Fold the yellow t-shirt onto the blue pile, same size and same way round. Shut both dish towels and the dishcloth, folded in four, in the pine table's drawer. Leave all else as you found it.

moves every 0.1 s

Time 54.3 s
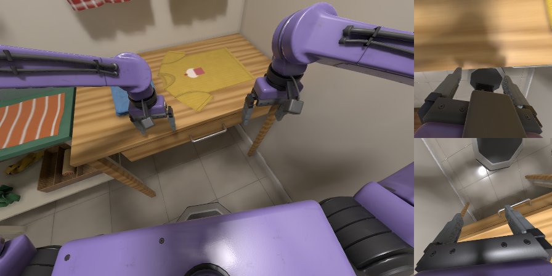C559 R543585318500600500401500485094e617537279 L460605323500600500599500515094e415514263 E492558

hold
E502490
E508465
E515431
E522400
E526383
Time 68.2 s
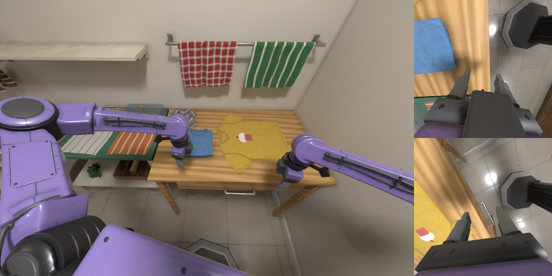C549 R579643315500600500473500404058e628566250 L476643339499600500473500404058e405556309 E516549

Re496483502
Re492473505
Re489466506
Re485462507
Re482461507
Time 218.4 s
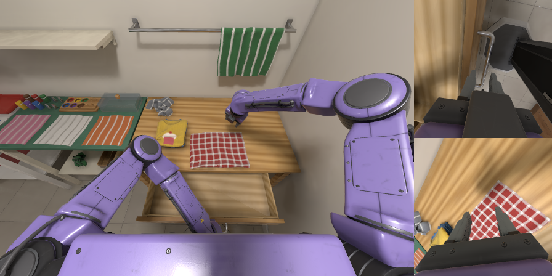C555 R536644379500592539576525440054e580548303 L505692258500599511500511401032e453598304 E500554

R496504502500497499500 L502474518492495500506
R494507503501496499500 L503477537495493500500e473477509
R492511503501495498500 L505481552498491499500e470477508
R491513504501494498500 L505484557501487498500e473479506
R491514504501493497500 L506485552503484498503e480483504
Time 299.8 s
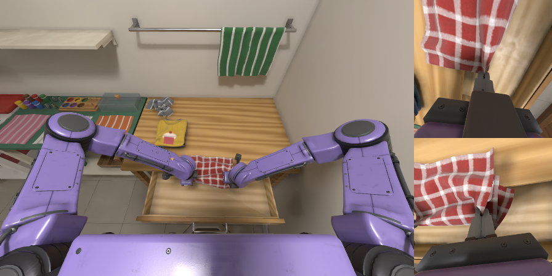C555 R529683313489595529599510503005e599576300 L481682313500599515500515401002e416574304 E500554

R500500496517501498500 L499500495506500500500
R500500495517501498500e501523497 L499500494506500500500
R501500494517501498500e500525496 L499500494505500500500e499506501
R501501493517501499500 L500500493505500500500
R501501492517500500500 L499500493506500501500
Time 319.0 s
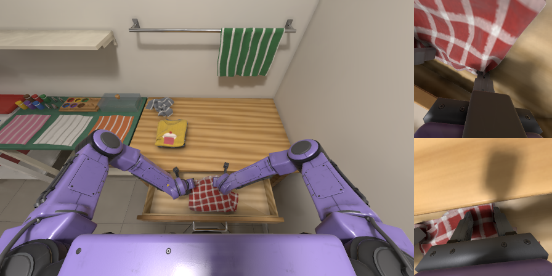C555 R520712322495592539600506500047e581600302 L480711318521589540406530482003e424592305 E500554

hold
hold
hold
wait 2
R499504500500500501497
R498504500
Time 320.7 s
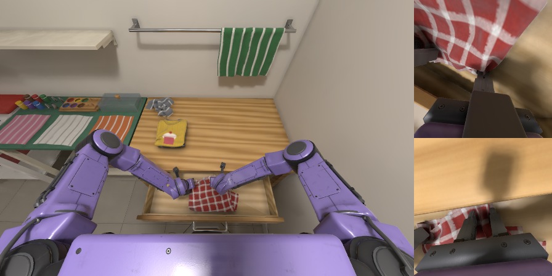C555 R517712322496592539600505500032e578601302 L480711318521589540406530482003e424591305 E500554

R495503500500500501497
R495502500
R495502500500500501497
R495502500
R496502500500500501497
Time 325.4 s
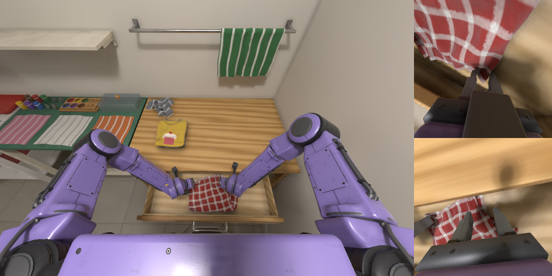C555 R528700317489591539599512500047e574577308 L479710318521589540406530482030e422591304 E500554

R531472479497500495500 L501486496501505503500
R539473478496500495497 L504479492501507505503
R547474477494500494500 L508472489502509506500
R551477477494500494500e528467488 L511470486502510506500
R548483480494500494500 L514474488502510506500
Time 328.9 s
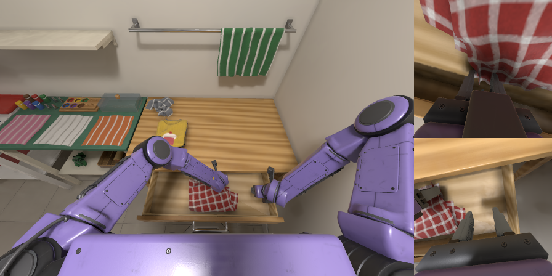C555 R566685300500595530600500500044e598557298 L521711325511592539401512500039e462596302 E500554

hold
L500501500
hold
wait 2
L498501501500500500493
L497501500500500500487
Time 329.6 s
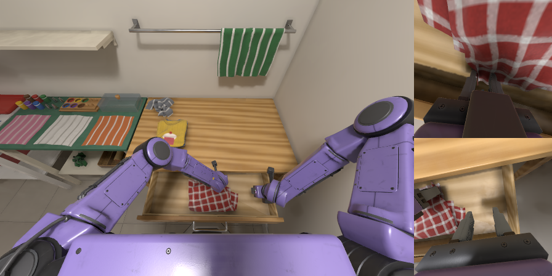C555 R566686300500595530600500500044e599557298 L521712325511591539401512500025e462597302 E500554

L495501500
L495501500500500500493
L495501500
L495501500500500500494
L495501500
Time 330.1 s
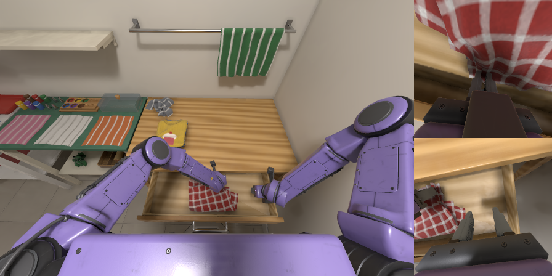C555 R566686300500595530600500500044e599557298 L519712325511591539401512500012e460597302 E500554

L495501500500500500496
L495501500
L495501500500500500495
hold
L497500500
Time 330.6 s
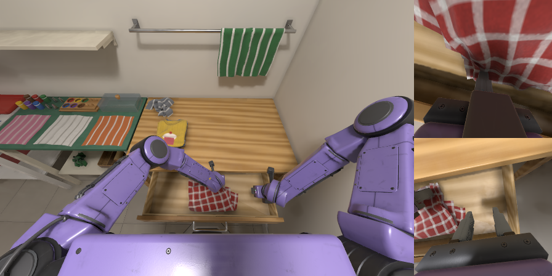C555 R566686300500595530600500500044e599557298 L517712325511591539401512500000e459596303 E500554

hold
hold
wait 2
L500500500500500502500
L499500500500500504500
L499500501500500506500e505503498
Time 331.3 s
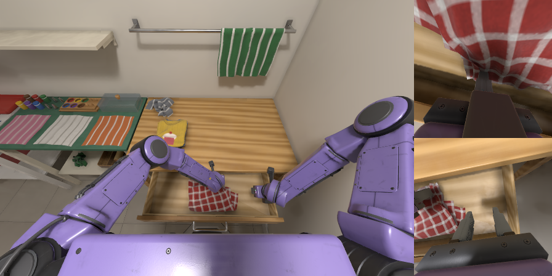C555 R566686300500595530600500500044e599557298 L517712325510592539401511500000e460596303 E500554

L499500501500500508510
L500500500500500508507e504508496
L501500499500500507508
L503500499500500505500e503509496
L506500499500500503516e504507497
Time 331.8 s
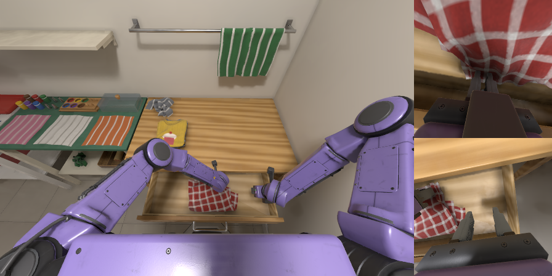C555 R566686300500595530600500500044e599557298 L517712325501592539400501500014e462598301 E500554

L508501500e503508496
L508501500500500501511e502508496
L508500500e500509496
L508501500500500501511e500510496
L508501500e502508496
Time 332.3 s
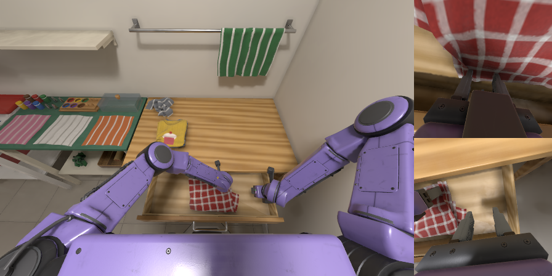C555 R566685300500595530600500500044e599557298 L520712325499592539400499500047e462601300 E500554

L508501501500500501505
L507501500
L505501500
L503501500
L502501500
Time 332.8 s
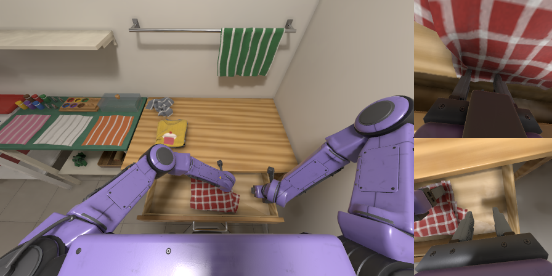C555 R566685300500595530600500500044e599557298 L523712325498592539400498500052e464602299 E500554

hold
hold
hold
L500501500500500500497
L501498500500500501500
L501495500500500501496
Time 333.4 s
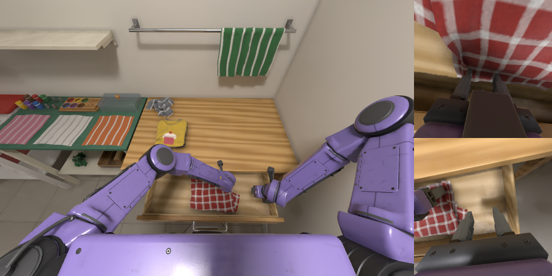C555 R566685300500595530600500500044e599557298 L523712325498592539400498500045e464602299 E500554

L502491500500500502500e499498501
L504488500e498498502
L511490500e503502498
L518494501500500501497e508509493
L523499501e510516488
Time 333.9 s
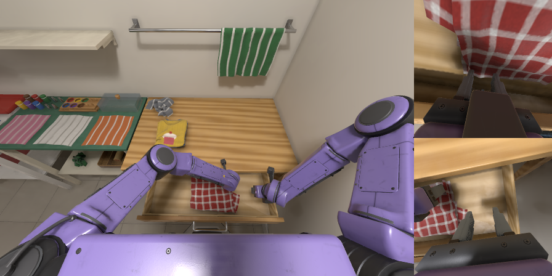C555 R566685300500595530600500500044e599557298 L527708325497592539400496500042e465602299 E500554

L522503501e509521485
L514508500
L507511500
L502512500
L500510500
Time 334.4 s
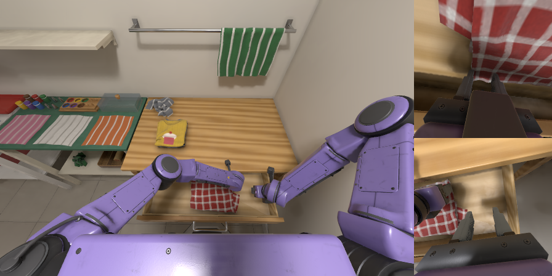C555 R566685300500595530600500500044e599557298 L532712325496592538400496500042e468609293 E500554

L500506500
hold
hold
hold
L500504500500500500493
hold
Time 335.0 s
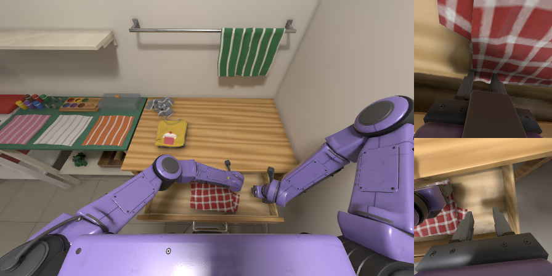C555 R566685300500595530600500500044e599557298 L532712325497592539400497500035e469610293 E500554

hold
hold
L499504500500500501493
hold
hold
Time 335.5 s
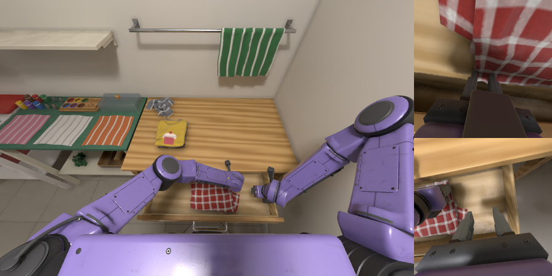C555 R566685300500595530600500500044e599557299 L532712325497592539400497500027e469610293 E500554

hold
L499504500500500501493
hold
hold
hold
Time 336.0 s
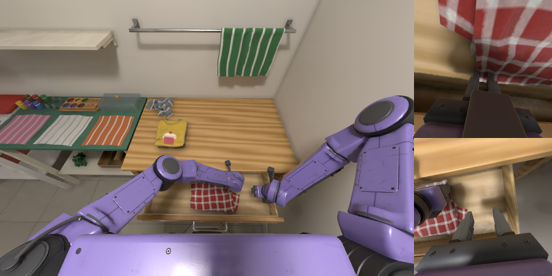C555 R566685300500595530600500500044e599557299 L532712325497592540400496500020e469610293 E500554

L498504500499500500493
hold
hold
hold
L498504500500500501495
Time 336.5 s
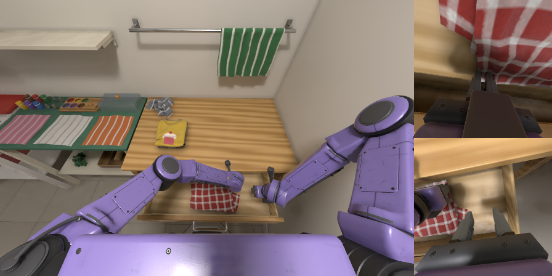C555 R566685300500595530600500500044e599557298 L532712325497592539400497500007e469610293 E500554

hold
hold
hold
L498504500500500501495
hold
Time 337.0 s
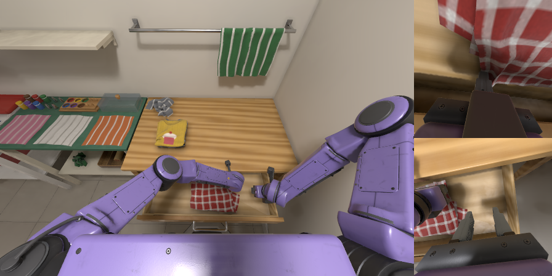C555 R566685300500595530600500500044e599557299 L532712325497592539400496500000e469610293 E500554

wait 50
L498503499
L498502498
L496501495
L494501492
L492501488
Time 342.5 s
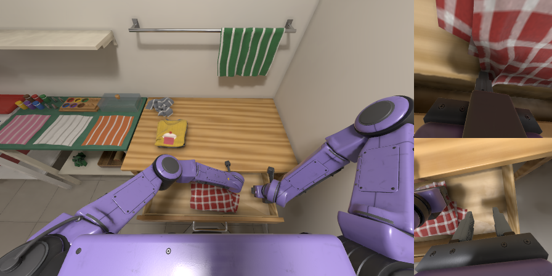C555 R566685300500595530600500500044e598557298 L531712324496592539400496500000e468609293 E500554

L491501487
L490501487e489501504
L490501487e489501504
L490501486
L490501486
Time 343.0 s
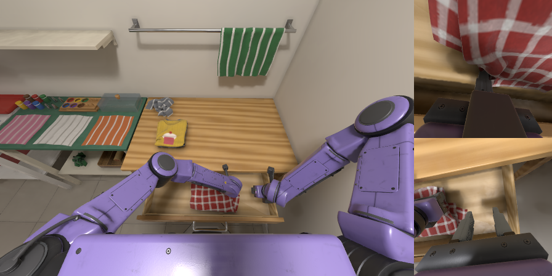C555 R566685300500595530600500500044e599556298 L528712319496592539400496500000e464609295 E500554

L491501486
L491501486
L492501488
L493501491
hold
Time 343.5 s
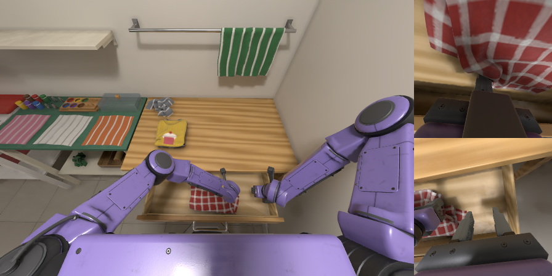C555 R566685300500595530600500500044e599556298 L525712314496592539400496500000e462608297 E500554

hold
hold
hold
L499499498498500499507
L498495498496500498513
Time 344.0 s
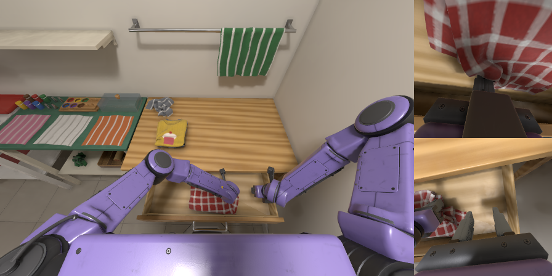C555 R566685300500595530600500500044e598556298 L524712313497592539400496500013e462608297 E500554

L498491497493500497500
L497487497491499496512
L498485497489499497500
L497485497487500498512e484492508
L498485497486500499500
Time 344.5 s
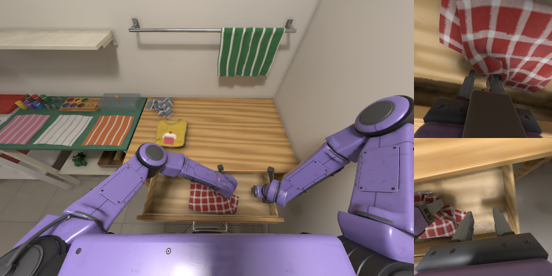C555 R566685300500595530600500500044e599557298 L523707312500597526400500500037e457604301 E500554

L497486497486500500505
L498488498489500500500
L498491499491500500500
hold
hold
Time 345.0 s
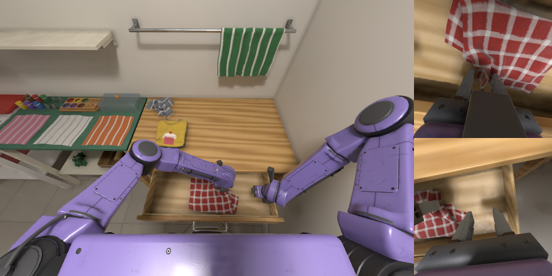C555 R566685300500595530600500500044e599557298 L522703311500599512400500500042e453601302 E500554

hold
hold
L502502505501500502503
L505504510502500503506
L508506516503500505500
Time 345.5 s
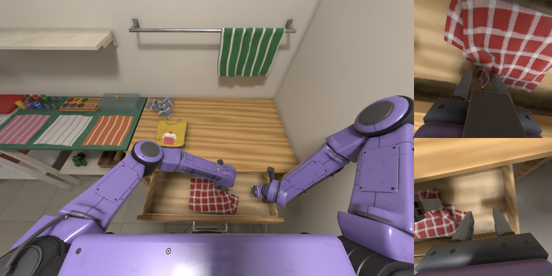C555 R566685300500595530600500500044e599557298 L523704313498599513400498500048e454602302 E500554

L509508518504500506500
L507510516504500506500
L504511510
L502513506
L501514503e505512492
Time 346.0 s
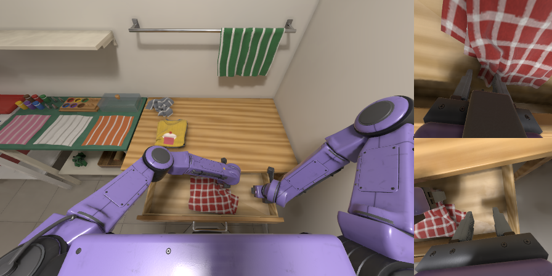C555 R566685300500595530600500500044e598557298 L525708318492598517400492500048e462605299 E500554

L501516502
L501516501
L500514501
L500511501
hold
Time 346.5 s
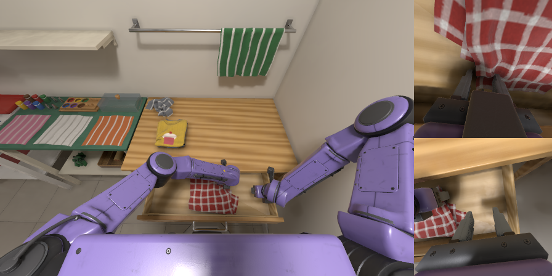C555 R566685300500595530600500500044e599557298 L526713319492598517400492500048e464609296 E500554

L500505500
hold
hold
L498505500500500500494
L496504500500500500487
L494504501
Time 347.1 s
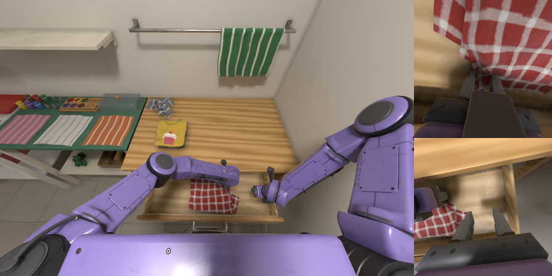C555 R566685300500595530600500500044e599557299 L526713319493598517400493500035e464609296 E500554

L493504501500500501493
L491503501
L492503501500500501493
L492503501
L493503500501500500493
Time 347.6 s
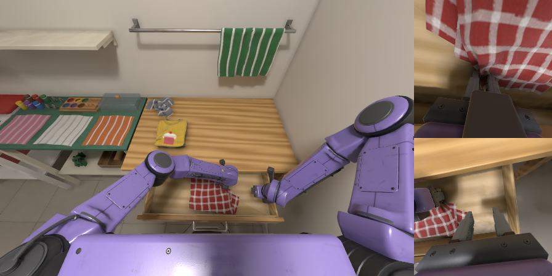C555 R566685300500595530600500500044e599557298 L524713319492598516400492500021e463608297 E500554

L493503500
L493503500500500500494
L493503500500500500500
L493504500
hold
